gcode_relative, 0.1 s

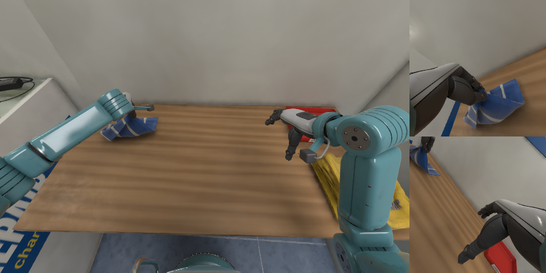R 440 -214 213, 17 5 -98, 95 26 17, 96, tips 15 -12 123, 21 106 124, 5 107 125. L 633 291 132, 23 11 -97, -87 -41 -26, 0, tips 16 -37 125, 21 -52 126, 6 -49 125. Base. Head 0 50. Camera 137 0 581, 64 0 -77, 0 -100 0

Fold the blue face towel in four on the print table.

T2 G91 G1 X-1.9 Y-3.6 Z4.5 A0.0 B-0.2 C-0.7 S0.0
